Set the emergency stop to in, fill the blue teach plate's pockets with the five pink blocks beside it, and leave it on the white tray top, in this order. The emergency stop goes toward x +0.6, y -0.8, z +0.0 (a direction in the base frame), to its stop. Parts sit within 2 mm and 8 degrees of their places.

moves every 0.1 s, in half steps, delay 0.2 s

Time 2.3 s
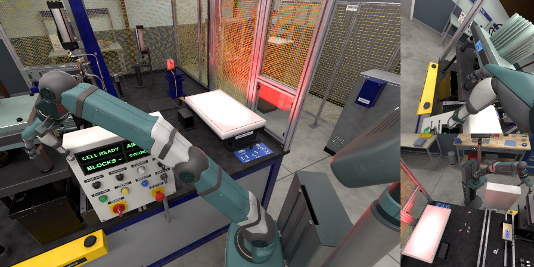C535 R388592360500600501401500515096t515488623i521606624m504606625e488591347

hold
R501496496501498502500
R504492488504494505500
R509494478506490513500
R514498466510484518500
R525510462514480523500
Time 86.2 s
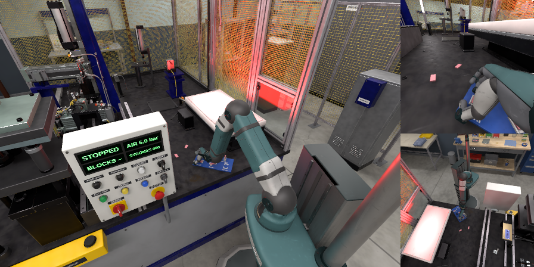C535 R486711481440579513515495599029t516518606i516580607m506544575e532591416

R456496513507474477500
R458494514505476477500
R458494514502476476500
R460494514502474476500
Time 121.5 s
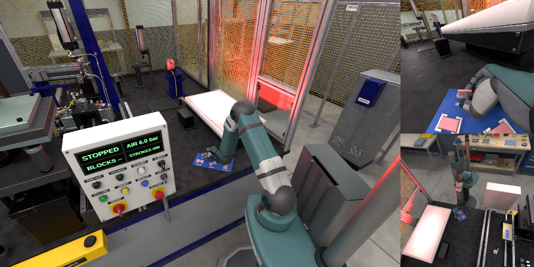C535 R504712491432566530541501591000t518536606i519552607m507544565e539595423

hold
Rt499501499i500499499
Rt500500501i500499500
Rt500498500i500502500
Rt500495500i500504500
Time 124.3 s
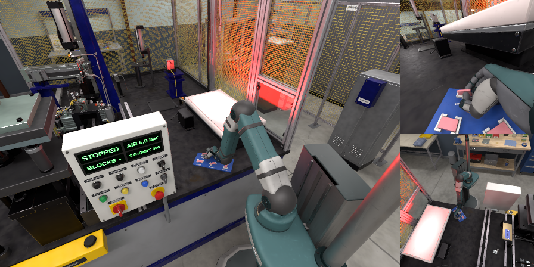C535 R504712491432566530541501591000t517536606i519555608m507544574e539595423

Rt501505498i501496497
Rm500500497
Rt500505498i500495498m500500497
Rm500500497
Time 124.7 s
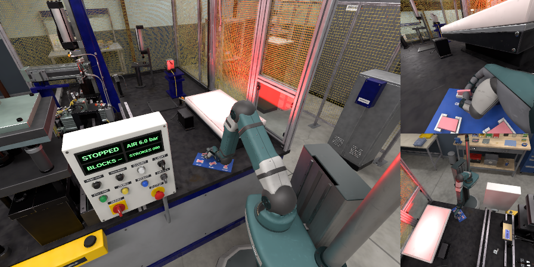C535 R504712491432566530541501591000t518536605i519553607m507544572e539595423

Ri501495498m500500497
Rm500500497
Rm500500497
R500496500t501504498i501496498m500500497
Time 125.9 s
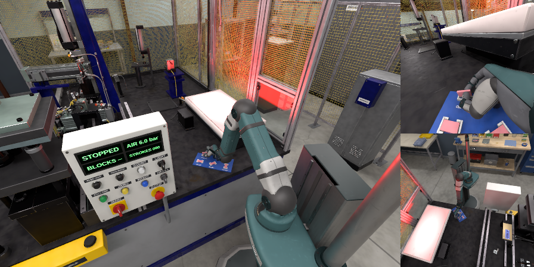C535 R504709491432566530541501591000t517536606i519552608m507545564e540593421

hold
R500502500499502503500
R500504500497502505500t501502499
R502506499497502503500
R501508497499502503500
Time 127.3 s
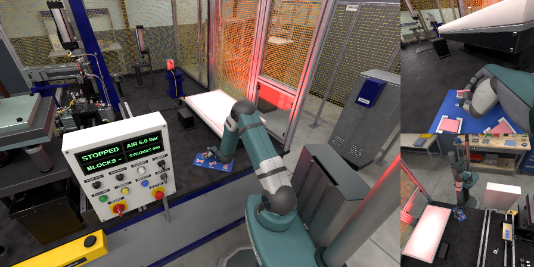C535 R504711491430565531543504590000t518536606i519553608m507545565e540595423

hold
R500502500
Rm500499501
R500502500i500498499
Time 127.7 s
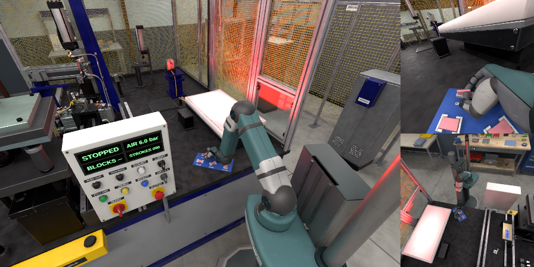C535 R504712491430565531543504590000t518536606i519553608m507545565e539596423

Rt500501500i500499500
Rm500501500
Rt500499500i500501500m500501499
Rt500497500i500503500
Rt500494500i500506500
Rt500492502i499511500m500499504
Rt499492502i498511500m499500506
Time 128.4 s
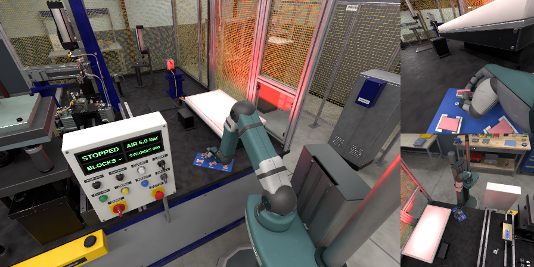C535 R504712491430565531543504590000t518535606i519554607m507545565e539596423

Rt499496501i498507500m499500506
Rt499502499i499501500m500500505
Rt500504499i500498500m500500502
Rm500500502
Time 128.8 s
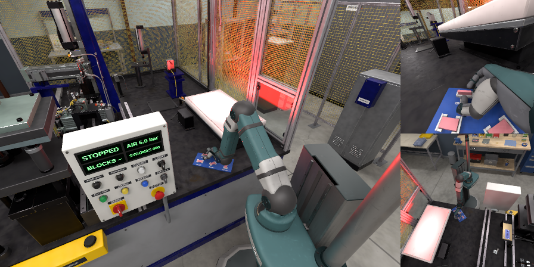C535 R504712491430565531543504590013t517527607i517565607m506544571e539596423

Rm500500501
hold
R500498500
R497492497501496496500
R492486494503492490500
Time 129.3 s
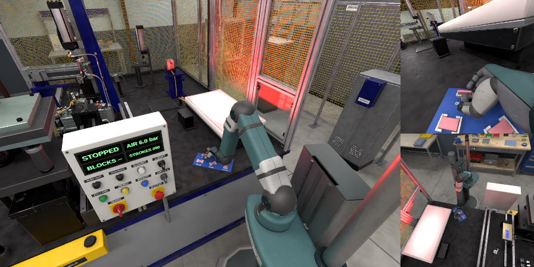C535 R504712491430565531543504590008t518531606i518563607m506544574e539596423

R489484491503486484500
R485484488505482477500
R485486486506478475500
R487486486506478473500
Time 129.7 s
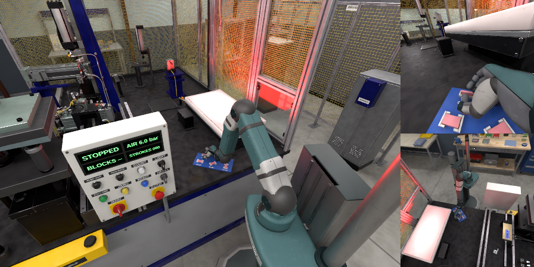C535 R502710490434570527536498593008t518531606i518563607m506544574e539593421

R490486484507478472500
R496482482507478472500
R505478484505478471500
R516474484504480469500
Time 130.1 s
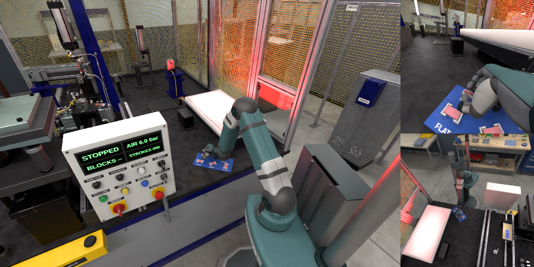C535 R500707486446581521519487597008t518531606i518563607m506544574e539589417

R526470485502480470500
R534470488500482468500
R539472491497482467500
R540474495494482468500
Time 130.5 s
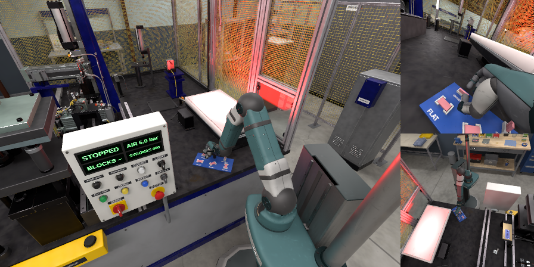C535 R505702483463591517501482598008t518531606i518563607m506544574e542582411

R539480497492482469500
R535486497490482470500
R531492498488480472500
R525494500489482474500
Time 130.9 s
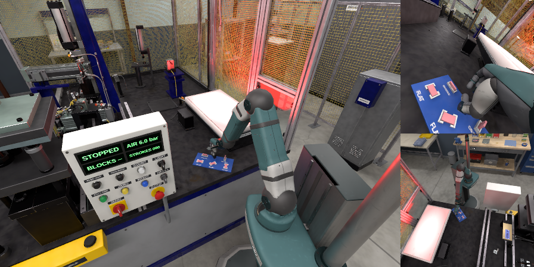C535 R515698481483598509484488598008t518531606i518563607m506544574e547576405

R517500501492484482500
R510502499494490487500
R506502500
R503500501
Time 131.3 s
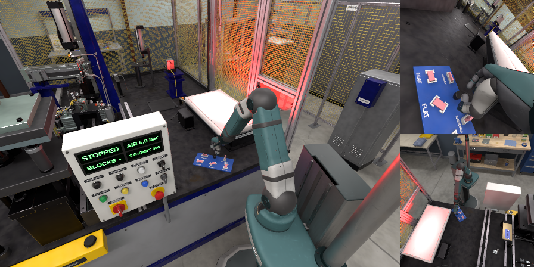C535 R520697480499600501470499595008t518531606i518563607m506544574e549574403

R500500500500500500500
hold
Ri500500501
Rt500497505i500502505m500500505
Rt500486514i499516515m499503521
Rt501474518i500531517m498525543
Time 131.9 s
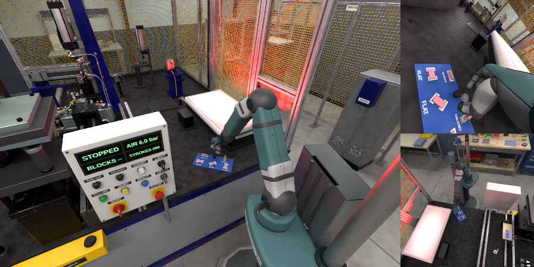C535 R520697480500600500469500595008t518531607i518564608m506544574e549574403

Rt499464512i506537510m499554545
Rt499471503i505523502m501553528
Rt497482498i506509499
Ri503503499m502518500
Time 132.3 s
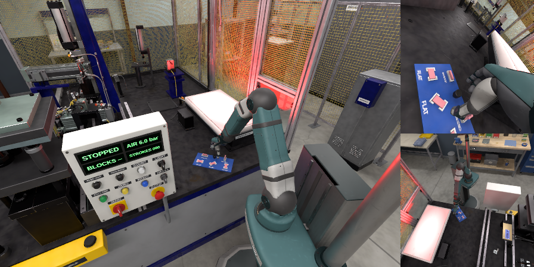C535 R520697480500600500469500595075t517500625i520600626m504578623e549574403

hold
Rm500506500
hold
hold
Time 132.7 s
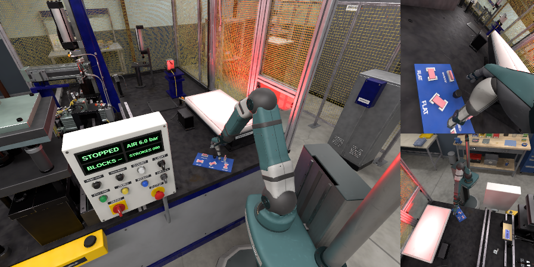C535 R520697480500600500469500595096t515488623i524603625m507605625e549574403

hold
Rt500517501i500489500m500488500
hold
Rt500514501i500490500m500488500
Rt500512500i500490500m500488500
Rt500514500i500488500m500488500
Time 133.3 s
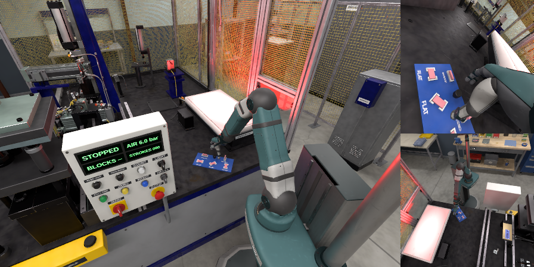C535 R520697480500600500469500595077t515503624i524593626m506596625e549574403

Rt500513500i500489500m500488500
Rt500511500i500490500m500488500
Rt500509500i500488500m500488500
Rt500504500i500492500
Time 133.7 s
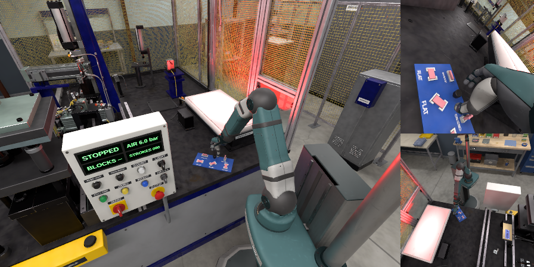C535 R520697480500600500469500595050t515517625i524580626m506582625e549574403

Rt501507499i500495499m500496499
Rt500502500i500497500m500496500
Rt501508498i499494499m500495499
Rt502519494i499488497m500489497
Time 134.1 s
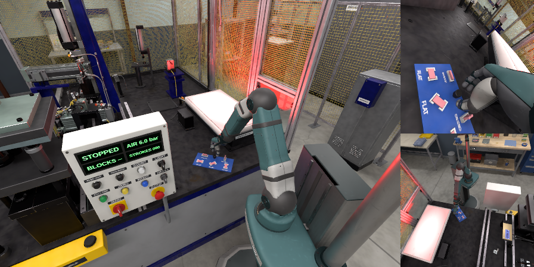C535 R520697480500600500469500595032t515525624i524571625m506572625e549574403

Rt500504499i500498499m500498499
R499506503t499493502i501504501m500502501
R497514510
R498522511
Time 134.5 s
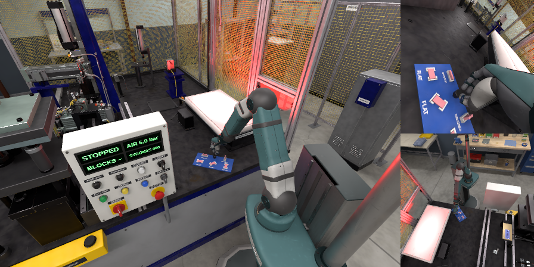C535 R520697481500600500469500595014t516535622i523563624m506565623e549574403

R497524510
R497524505
R499524503
R500524500
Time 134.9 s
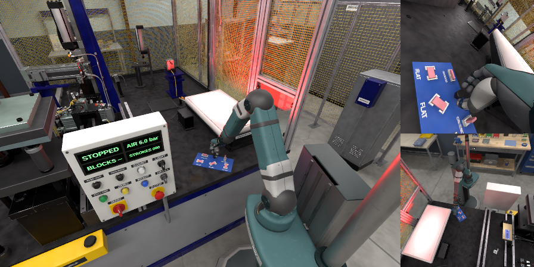C535 R519702483500600500469500595029t515525624i524569625m506568625e548577407

R500524500
R500522500
R500522500
R500516500
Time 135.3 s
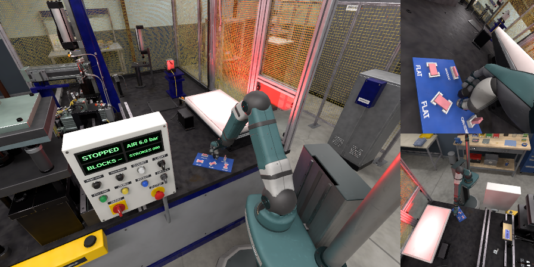C535 R519707483500600500469500595029t515525624i524569625m506568625e547580410

hold
hold
hold
Rt500502500
R498500501t501507498i499497499m500498499
